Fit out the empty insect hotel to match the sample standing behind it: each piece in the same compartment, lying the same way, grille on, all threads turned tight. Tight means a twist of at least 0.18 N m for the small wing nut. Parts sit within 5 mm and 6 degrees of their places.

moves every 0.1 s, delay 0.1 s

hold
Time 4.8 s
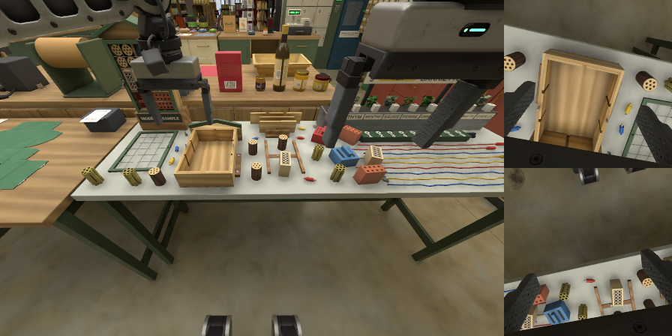C544 R539533295500600500400500500110e605491269 L459551340500600500400500500110e406506291 E500544

E500505
E500514
E500520
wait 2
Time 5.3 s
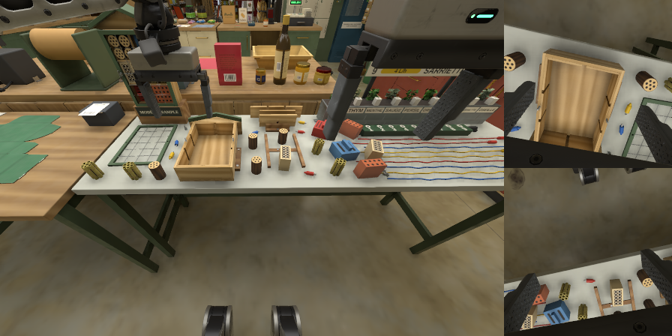C546 R539532295500600500400500500110e605490270 L459550341500600500400500500110e406505292 E500547

hold
hold
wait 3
B501500502
B510500511
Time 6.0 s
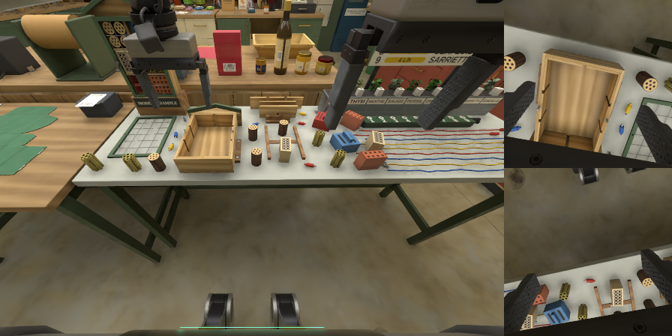C548 R539531295500600500400500500110e605489270 L459550341500600500400500500110e406504292 E500549

B526501527
R499501503 B541502544
L498503503 B550502555
L498501501 B553502558
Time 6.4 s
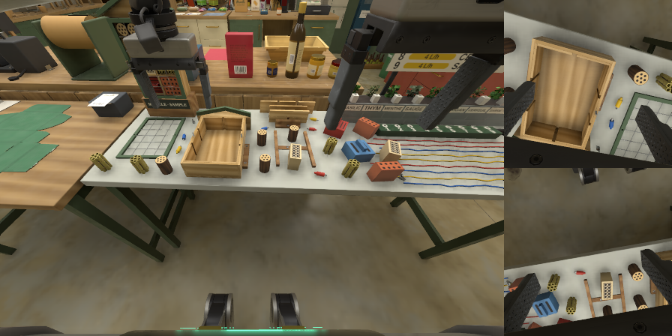C548 R539531296500600500400500500110e605489270 L459549341500600500400500500110e406504293 E500549

B548502552
B537502540
B521501524
B510500508
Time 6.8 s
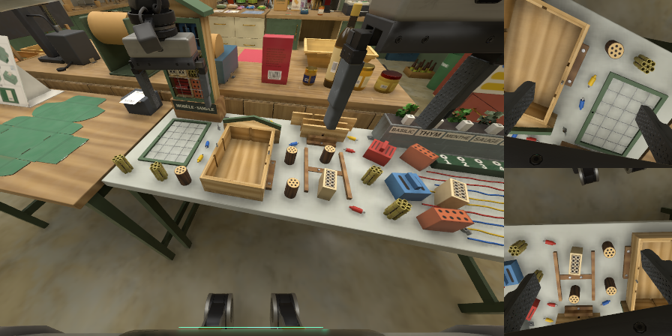C548 R539531295500600499400500500110e605489269 L459550341500600500400500500110e406504291 E500549

L502498497 B513500500
B528500499
R500501503 B543500501
B552500501
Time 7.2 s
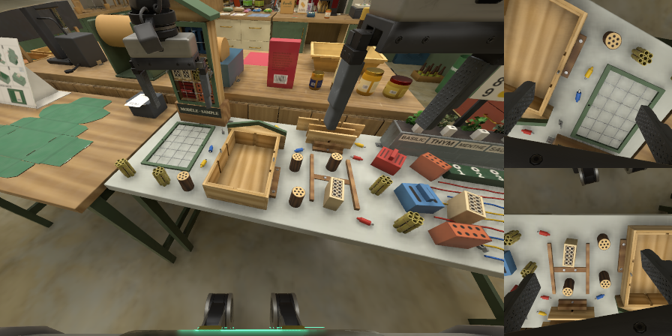C548 R539531296500600500400500500110e605489271 L459549341500600501400500500110e406504293 E500549

B553500501
B546500501
L500500500 B533500501
B516500500
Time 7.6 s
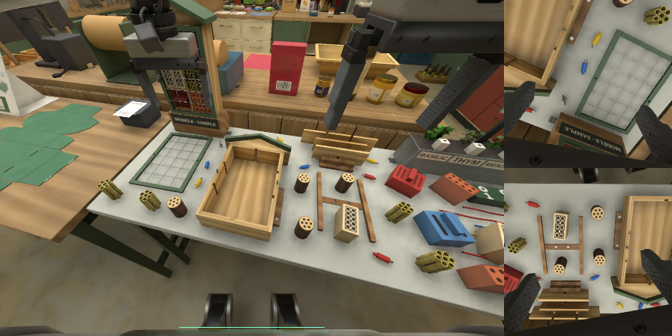C548 R539531295500600500400500500110e605489270 L459550341500600500400500500110e406504292 E500549

hold
hold
hold
hold
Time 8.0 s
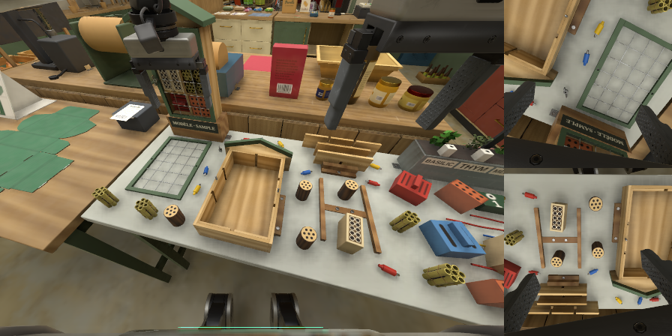C548 R539531295500600500400500500110e605489270 L459549341500600500400500500110e406504293 E500549

hold
R500500500
hold
hold
hold
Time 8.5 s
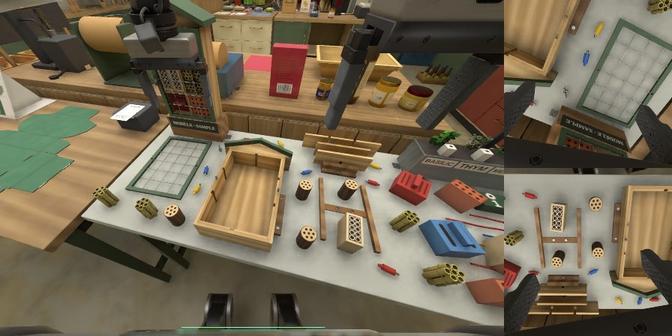C548 R539531295500600500400500500110e605489270 L459550341500600500400500500110e406504292 E500549

R503504505500501500500
R506508511500504500460
R512516521500512500460
R517523530500521500460
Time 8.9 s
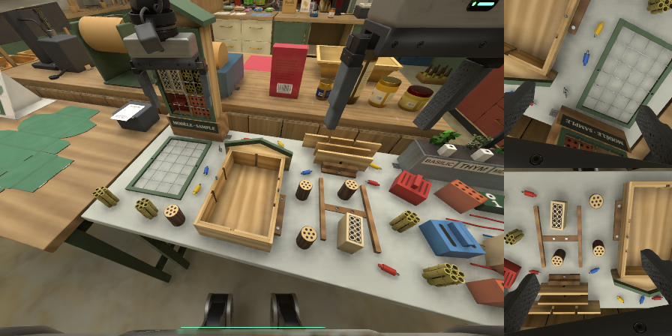C548 R540533298500600500400500502105e606490271 L459550341500600500400500500110e406504292 E500549

R521529539500528500460
R524533545500533500461e503512506
R526536547500536500500e501511508
R526536548501538500500e499512511
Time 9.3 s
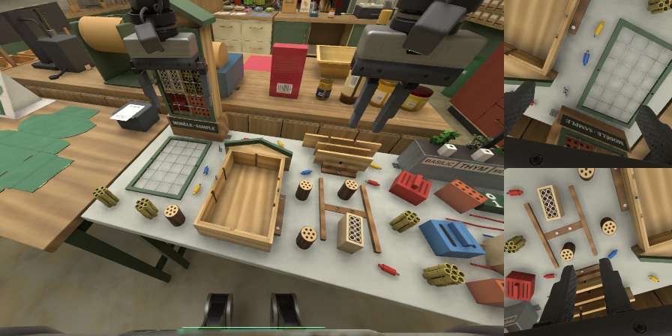C548 R549545314500600499408500540026e608496273 L459550341500600500400500500110e406504292 E500549

R526536548501539500500e496513514
R526536548501540499500e492512516
R526536548501540499500e489512519
R526535548501539500500
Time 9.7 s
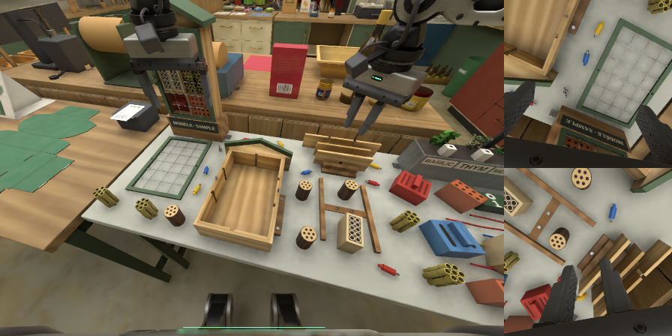C548 R560561334500600499446500584026e606501279 L459550341500600500400500500110e406504292 E500549

R526535548501537500500
R525535547501535500500
R522532542501530500500
R518527535501524500500
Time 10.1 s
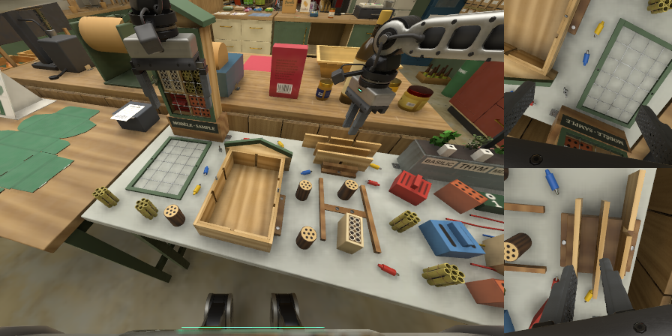C548 R571576354500600499498501600026e599509289 L459550341500600500400500500110e406504292 E500549

R511520524501515500500
R506513514501507500500
R502506507
hold
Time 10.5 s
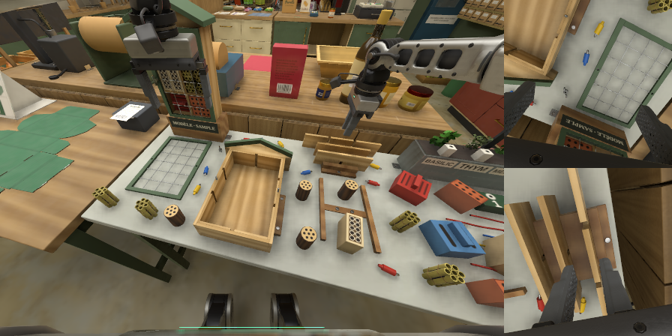C548 R577586365500600499523501597026e592517296 L459550341500600500400500500110e406504292 E500549

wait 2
R500500500
hold
R500501500
R500506499
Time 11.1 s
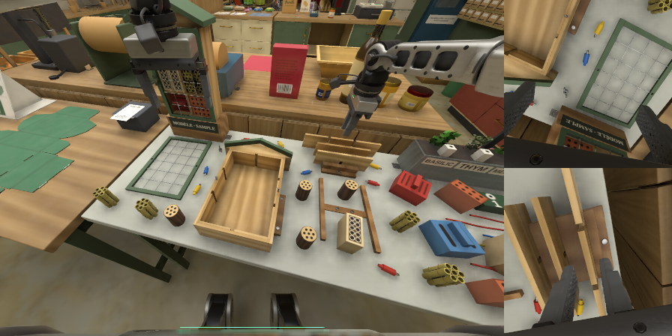C548 R577586366500600500523500597026e591517296 L459550341500600500400500500110e406504292 E500549

R501514499
R501523500
R501527500
R500523500
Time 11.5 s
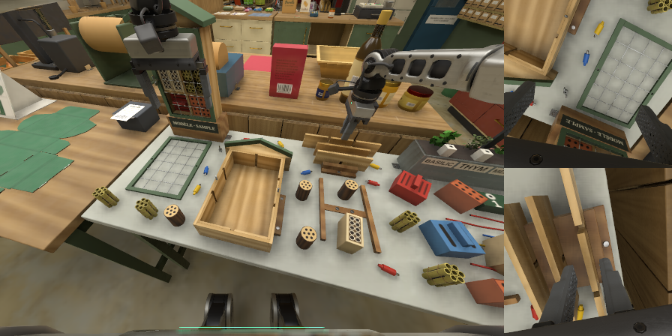C548 R577592366499600500523500597026e591520297 L459550341500600500400500500110e406504292 E500549

R500515500
R500507500
hold
hold
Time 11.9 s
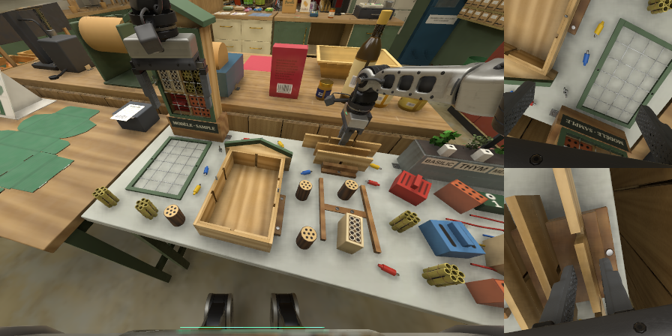C548 R578599366499600500523500597026e591524298 L459550341500600500400500500110e406504292 E500549

R500499500500500500474
hold
R500500500
hold
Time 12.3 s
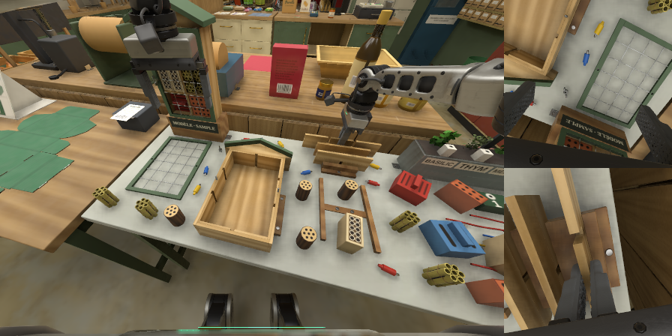C548 R578599366500600500523500597007e591524298 L459550341500600500400500500110e406504292 E500549

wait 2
R500495500
R500488500
R500475500
R499465499e501479496
